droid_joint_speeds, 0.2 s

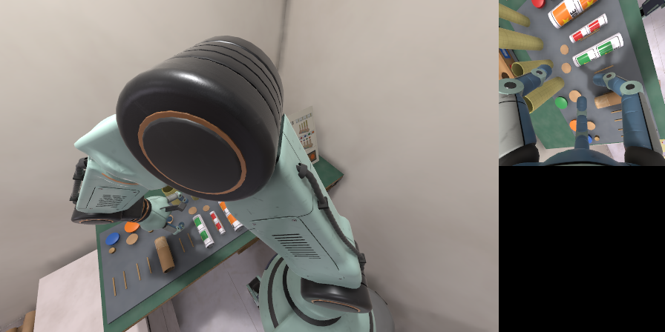R joints -45 22 109 -26 56 -61, 351 247 161, 11 -31 -94, -52 79 -32, 61, tips 0 -58 146, 25 14 147, -25 14 147. Torso joints 303. Base. Camera 34 167 700, 53 -35 -77, -56 -83 0

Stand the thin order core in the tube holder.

[-0.16, 0.06, 0.11, 0.65, -0.56, 0.85, 0.57, 0.000, 0.000, 0.000, 0.000, 0.000, 0.000, 0.000, 0.000, 0.000, 0.000, 0.000, 0.000, 0.00]
